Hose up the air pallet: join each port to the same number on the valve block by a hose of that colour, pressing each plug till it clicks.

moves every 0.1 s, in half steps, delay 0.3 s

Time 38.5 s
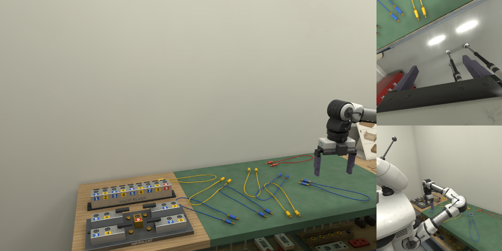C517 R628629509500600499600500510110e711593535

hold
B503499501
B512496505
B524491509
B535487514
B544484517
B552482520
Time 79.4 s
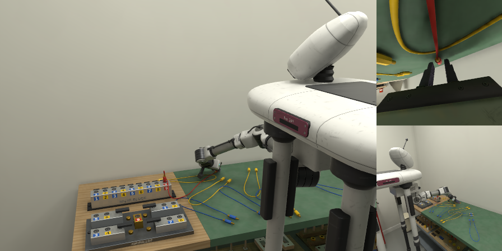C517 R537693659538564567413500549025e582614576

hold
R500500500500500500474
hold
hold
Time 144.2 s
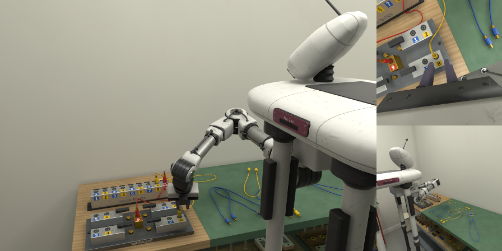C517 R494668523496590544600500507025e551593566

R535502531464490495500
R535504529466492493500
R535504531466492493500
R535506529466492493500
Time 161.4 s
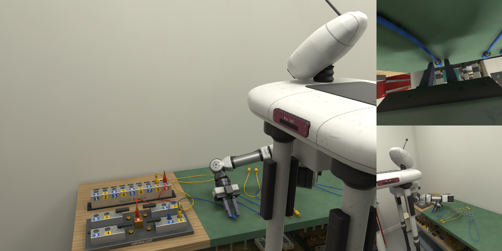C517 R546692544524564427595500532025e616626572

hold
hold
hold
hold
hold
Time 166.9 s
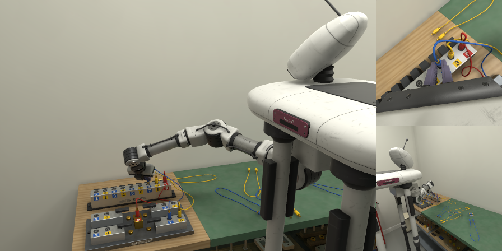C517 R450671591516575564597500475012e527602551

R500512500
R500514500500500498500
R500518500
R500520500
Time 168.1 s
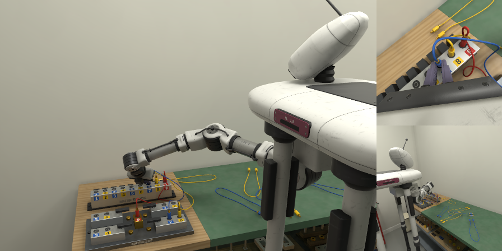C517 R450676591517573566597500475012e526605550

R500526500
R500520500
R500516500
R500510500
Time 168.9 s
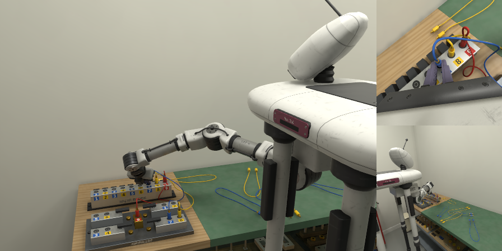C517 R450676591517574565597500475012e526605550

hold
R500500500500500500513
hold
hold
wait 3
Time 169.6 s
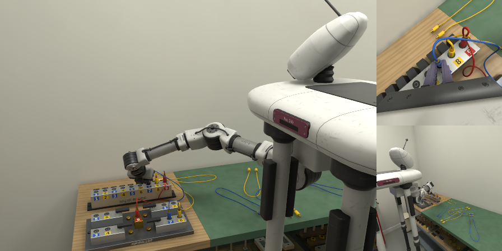C517 R450676591517574565597500475012e526604550

R498492494
R496482484
R493470474498498500500
R493460466496492502500
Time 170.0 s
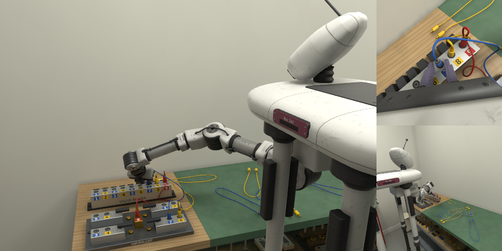C517 R450675591517574565597499475025e526604550

R499460472494486502500
R510470484492482500500e533462521
R524482499488478500500e553462535
R540490511486472500500e573466548
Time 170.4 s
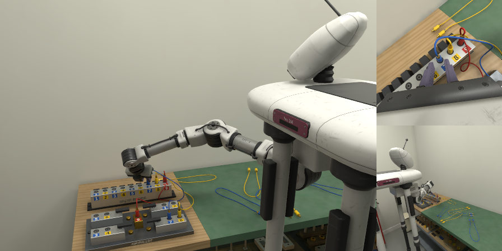C517 R449669586515575564598500478025e527600550

R549496519484468500500e585472552
R551498521482468500500e587476546
R549498521482466498500
R549498523484466496500
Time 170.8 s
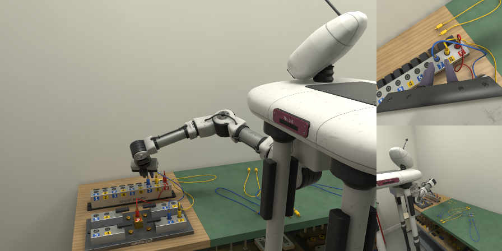C517 R454665585503580560600499495025e538592558

R551500523484466494500
R549502523484466494500
R549502523484468494500e569500520
R549502523484468492500e564498514
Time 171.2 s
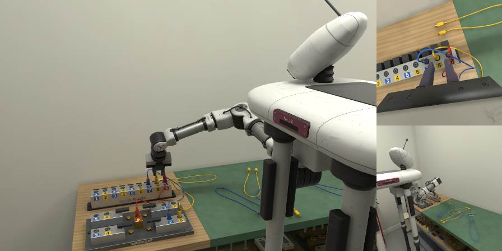C517 R466664590489588546597500524025e562588569

R549500523486466492500
R551502523486466490500
R551502523486468490500
R549502523486468488500
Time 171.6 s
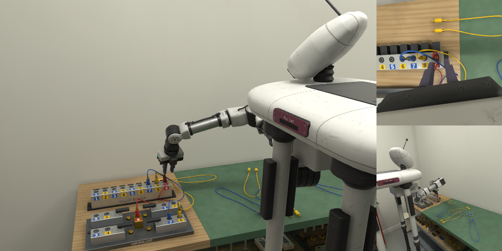C517 R475664594484593534589500545025e573588572

R549500523488466488500
R549500523490466486500e526508503
R551502521490466486500e522504501
R549502523490466486500
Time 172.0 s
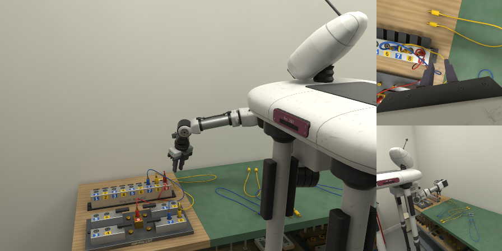C517 R486664599484597519575500566025e584592574

R549502523492466486500
R549502523492466484500
R549502521494468482500
R549504521494468484500e504500500
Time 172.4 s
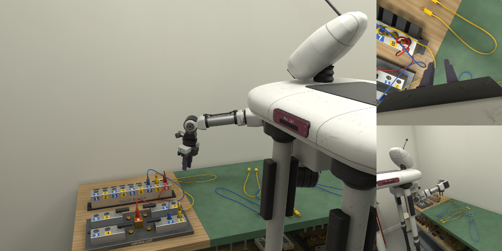C517 R498664605490599506553500585025e590595575

R549504521496466484500e502498500
R549504523496466482500e498500500
R549504523498466482500e500498500
R549506523498466482500e504494498
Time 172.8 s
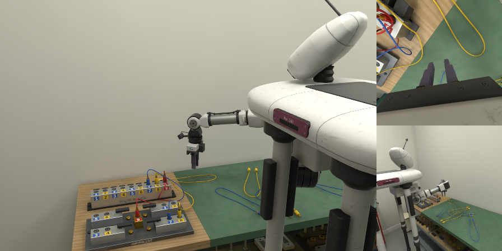C517 R507665609500600500533500594025e591595575

R551506521500468482500
R549504521502468482500
R549506523502466484500
R549506523502466484500
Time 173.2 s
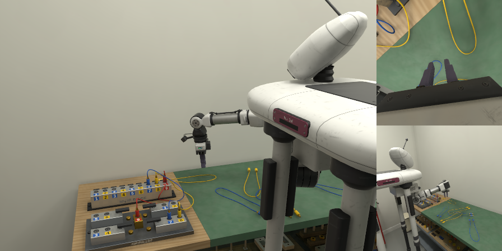C517 R518666614512599499507500600025e591595575

R549506521504468482500
R547506521506466482500e514486496
R549508521506466484500e518484496
R549508523506468484500e520488495
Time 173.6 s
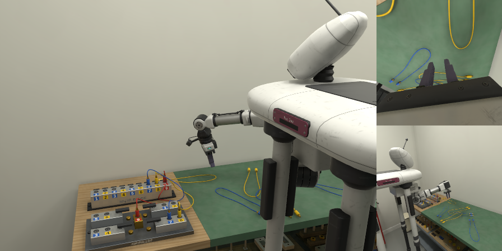C517 R529667618524597505482500598025e594594575

R549508523508468484500e528488493
R547508521510466486500e530486493
R547510521510466486500e532484491
R549510521510466486500
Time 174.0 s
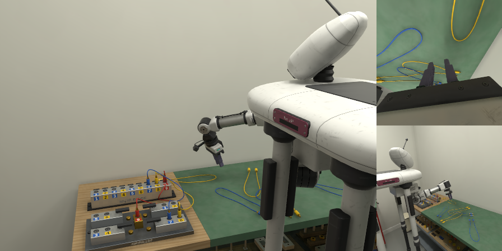C517 R540669623533593516457500590025e598592574

R549508521512466488500
R549508521512468488500
R549508521512468488500e552506489
R549508523512466490500e560510486
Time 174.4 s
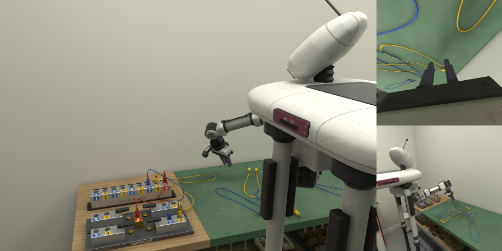C517 R550671628537587532435500576025e605589572

R549510523514466490500
R547510523516466492500
R547512523516466492500e557506478
R547514525514466494500e567524476
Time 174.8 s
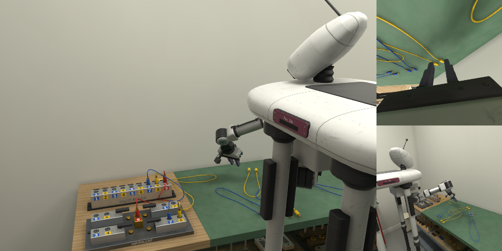C517 R561673633534581548418500558025e616589569

R547516527516468494500e565524474
R549518531516468496500
R543524533514472496500
R535530537510480498500
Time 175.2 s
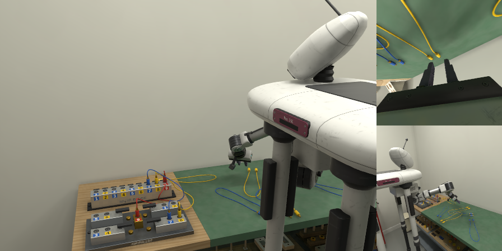C517 R571675638524573564406500535025e629590564

R523530535506488500500
R513524524
R502512514
R500504506
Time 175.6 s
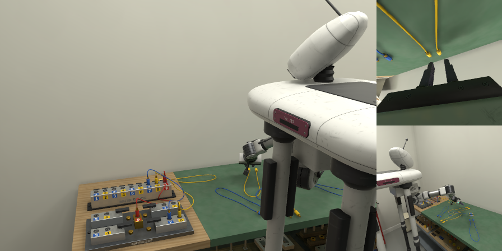C517 R580681646511565575401500514025e639596560

hold
hold
hold
R500504512
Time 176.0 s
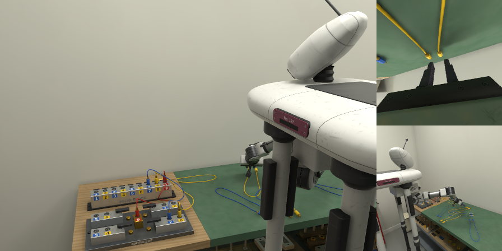C517 R581684649510564576401500513025e639598561

R501510526500500498500
R501518540
R501522546
R503528540
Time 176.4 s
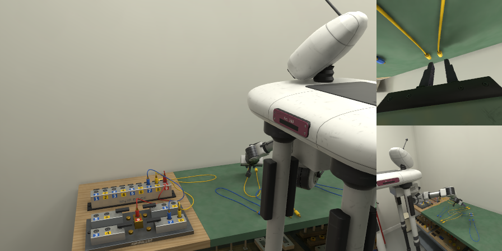C517 R581684651510564576401500513025e638598561

R503530526
R500526516
R500518508
R500512504
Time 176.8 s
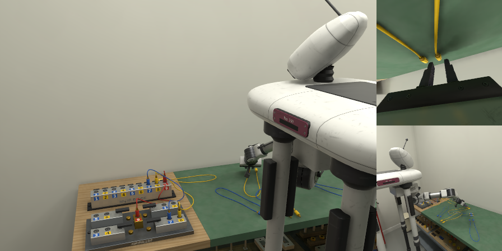C517 R582690659510564576401500513025e634604564

R500508500
hold
hold
R500500500500500500474
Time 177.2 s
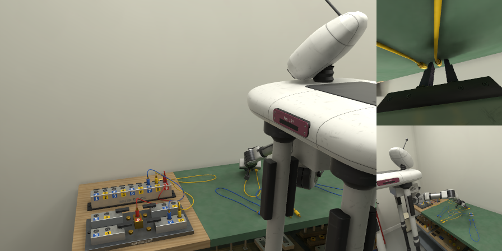C517 R582694661510564576401500513025e633607565

hold
hold
hold
hold
hold
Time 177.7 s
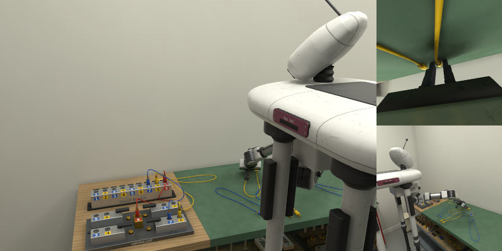C517 R582694661510564576401500513013e633608565

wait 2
R498484500
R498464498
R496440494496506500500e496450496
R490424490492512502500e488436496
R480416483488520504500e478432499
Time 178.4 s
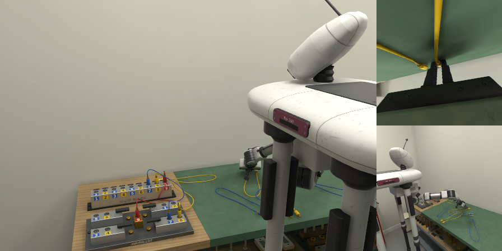C517 R582693661510564576401500513012e633607565

R471418471484526504500e468440503
R457430459480530505500e460448505
R447444447480532507500e454462509
R438462440482532508500e456476511
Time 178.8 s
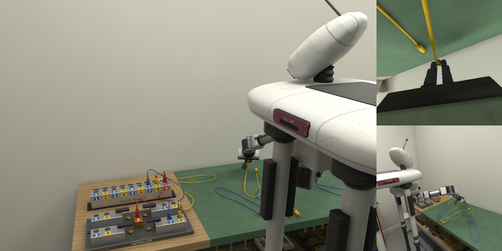C517 R579678659515568571402500521012e631595564

R434478436482532508500e454486513
R432490434482532510500e454496515
R432498432482532510500e452504517
R432502432482532512500e456506515
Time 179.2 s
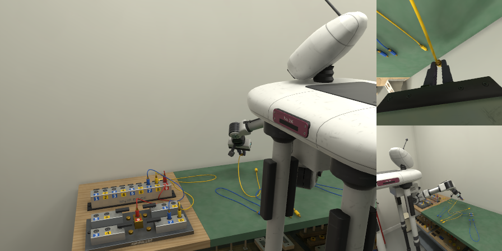C517 R569665648527578557410500543012e622586566

R432502432482532514500e458506513
R432502432484530514500
R432502432486530514500
R434502432486530514500
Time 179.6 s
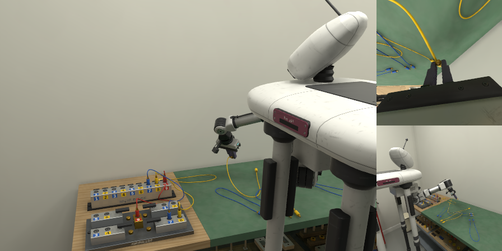C517 R553663631531588537424500565012e610586570

R434500434486530516500e470512509
R434500434488530516500e472508507
R432500432490530518500e474510507
R432502432490530518500e478508505
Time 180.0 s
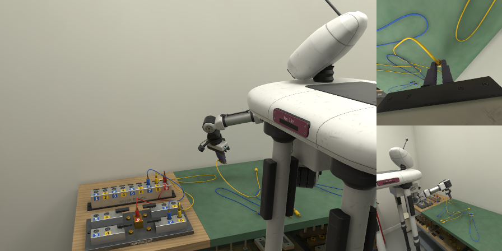C517 R540663618529593523439500579012e605589572

R434502432490532518500
R432500434493530520500
R428500436495530520500e480512505
R426500438495530520500e478506503
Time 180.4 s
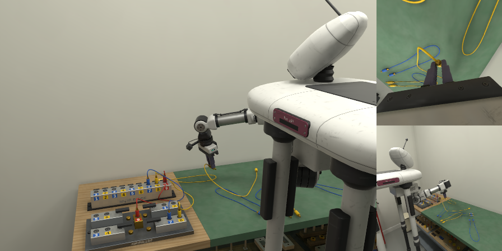C517 R524663601519598508461500592012e598591573

R424500442495530520500e474508503
R423500448497530520500e470508503
R419500450499530520500e466510503
R417500454501530520500e464506501
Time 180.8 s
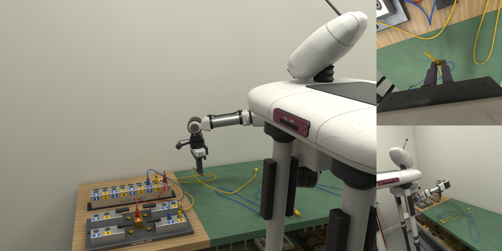C517 R510663589507600502481499598012e594593574

R415500458501530522500e458504499
R413500462501530522500
R411498466503530520500
R411498468505530520500
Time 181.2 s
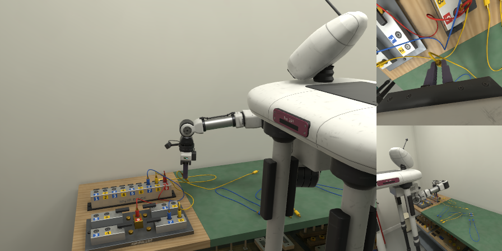C517 R492663578493600501504500600012e586594575

R411500468507530520500e442496490
R411500468507530520500e438494486
R409498468509530520500e433496482
R409500470509530520500e427494476
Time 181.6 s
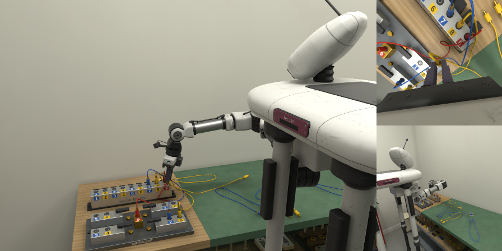C517 R473663570479598506527500596012e575596574

R409498470510530518500
R411498468512530518500
R411498466512530518500
R413500464512530516500e413504450
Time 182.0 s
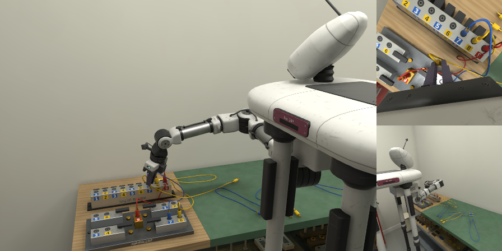C517 R453664563468593517549500587012e560595570

R415500462514532516500e408506440
R419498454516532514500e408510430
R425502446514530514500e410512422
R440504438514526512500
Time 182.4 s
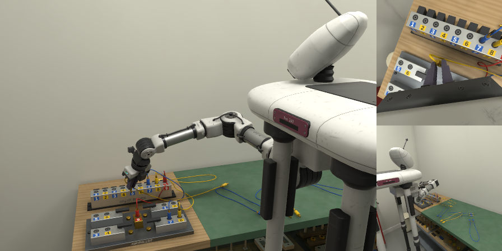C517 R434664556463587533567500574012e541596561

R460508433514522508500
R477520445510514506500
R487530462504508502500
R494528484
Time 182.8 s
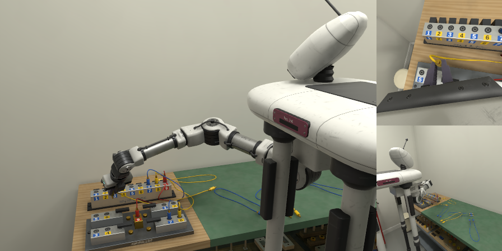C517 R418664545465579550582500557012e522599545

R498520496500500500500
R500510500
hold
hold
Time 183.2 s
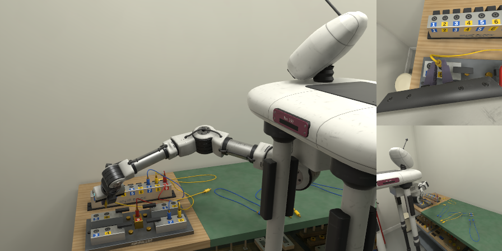C517 R414670536467576556586500551012e515604536

hold
R500504500
R500508500
R500510500498500500500
R500510500e502496500
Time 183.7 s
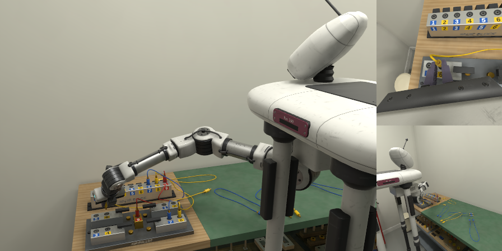C517 R414671536467576556586500551012e515604536

R502510502
R500510500
R500510500
R500510500
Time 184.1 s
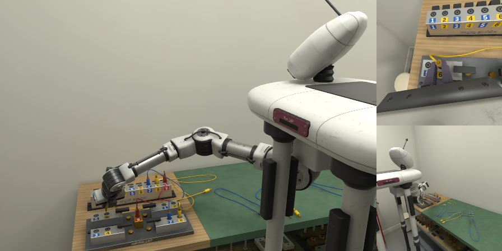C517 R414673536467576555586500551012e515604536

R500510500
R500510500
R500510500
R500510500
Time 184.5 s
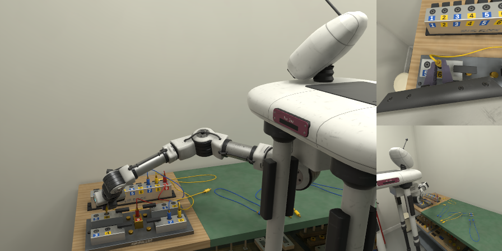C517 R414675536467576555586500551012e514605536

R500512500
R500514500
R500516500
R500520500
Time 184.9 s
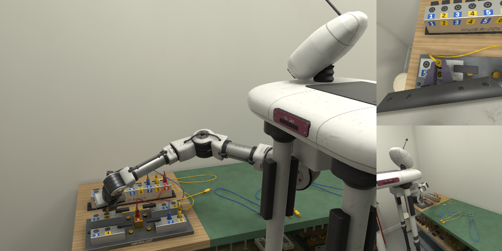C517 R414677536467576556586501551012e514607536

R500518500
R500522500
R500526500
R500530500
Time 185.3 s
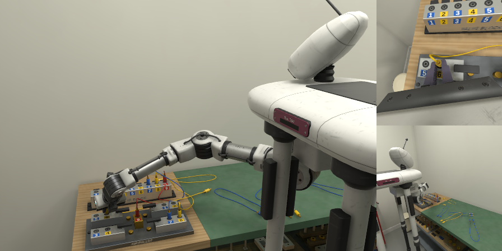C517 R414678536466576556586501551012e514608536

R500534500
R500530500
hold
hold
